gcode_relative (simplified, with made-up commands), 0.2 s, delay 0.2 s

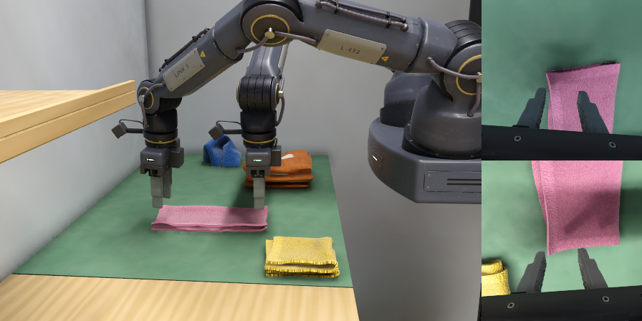R 418 100 850, 1 -11 -99, 3 -99 11, 41. L 626 105 850, 7 -11 -99, -11 -99 10, 40. Base. Camera 335 1107 1192, 11 -96 -25, -99 -11 -2

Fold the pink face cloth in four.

T1 G91 G1 X5.8 Y-16.1 Z7.7 A1.1 B-0.6 C0.1 S40.7
T2 G91 G1 X1.6 Y-1.6 Z1.7 A0.0 B0.0 C-5.7 S40.4
